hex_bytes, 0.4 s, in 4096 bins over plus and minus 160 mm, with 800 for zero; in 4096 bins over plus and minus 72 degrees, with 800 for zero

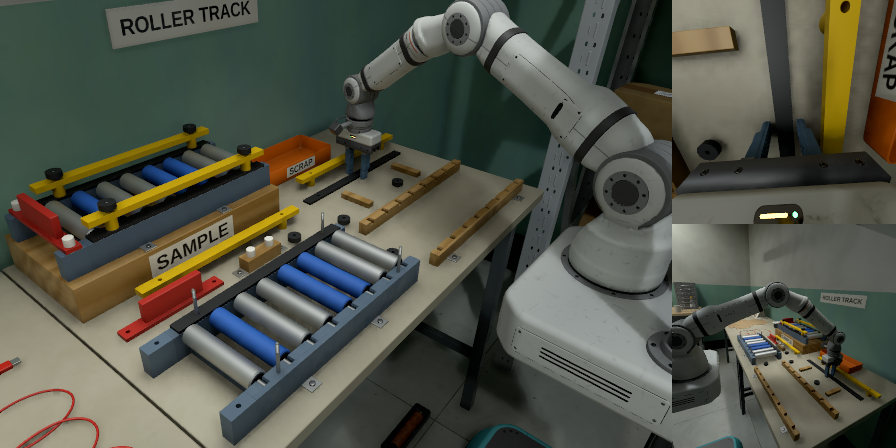R 70 609 1257, 0 100 0, -78 0 63, 36. Base. Camera 622, 1 52 85, 100 -2 0

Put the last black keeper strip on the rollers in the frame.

7FF803806800800800DB9800800800
